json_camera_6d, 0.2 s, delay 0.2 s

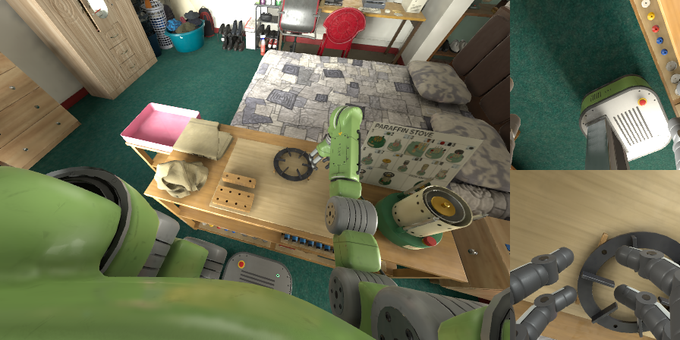R 292 -27 757, 1 54 84, -99 11 -6, 33, tips 18 -24 146, 18 24 147, -18 24 147, -18 -24 146. L -496 291 684, 0 53 85, 70 -60 38, 126, tips 18 74 147, 18 -74 147, -18 -74 147, -18 74 147. Base. Camera 784, 0 -53 -85
{"right": {"position": [0.292, -0.027, 0.757], "rotation": [0.124, 0.836, -0.535, -0.992, 0.107, -0.062], "gripper": 0.033, "thumb": [0.018, -0.024, 0.146], "index": [0.018, 0.024, 0.147], "middle": [-0.018, 0.024, 0.147], "ring": [-0.018, -0.024, 0.146]}, "left": {"position": [-0.496, 0.291, 0.684], "rotation": [-0.710, -0.599, 0.371, 0.705, -0.601, 0.378], "gripper": 0.126, "thumb": [0.018, 0.074, 0.147], "index": [0.018, -0.074, 0.147], "middle": [-0.018, -0.074, 0.147], "ring": [-0.018, 0.074, 0.147]}, "base": [0.000, 0.000, 0.000]}

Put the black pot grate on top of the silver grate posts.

{"right": {"position": [0.228, -0.010, 0.820], "rotation": [0.243, 0.820, -0.519, -0.970, 0.208, -0.125], "gripper": 0.033, "thumb": [0.018, -0.024, 0.147], "index": [0.018, 0.025, 0.146], "middle": [-0.018, 0.025, 0.146], "ring": [-0.018, -0.024, 0.146]}, "left": {"position": [-0.496, 0.291, 0.684], "rotation": [-0.710, -0.598, 0.372, 0.704, -0.601, 0.377], "gripper": 0.126, "thumb": [0.018, 0.074, 0.147], "index": [0.018, -0.074, 0.147], "middle": [-0.018, -0.074, 0.147], "ring": [-0.018, 0.074, 0.147]}, "base": [0.000, 0.000, 0.000]}
